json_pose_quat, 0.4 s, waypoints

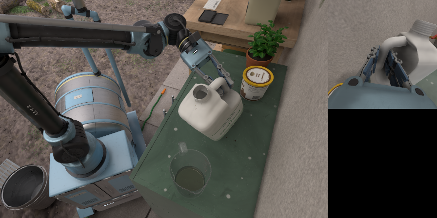R 406 570 259, 92 27 -28, 13 -89 -43, 23. Camera 761 313 712, -59 11 -80, 31 95 -9
{"arm": {"position": [0.406, 0.570, 0.259], "rotation": [0.221, -0.797, 0.073, -0.557], "gripper": 0.023}}

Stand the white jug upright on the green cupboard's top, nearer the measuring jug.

{"arm": {"position": [0.363, 0.593, 0.229], "rotation": [0.089, -0.778, -0.042, -0.621], "gripper": 0.000}}
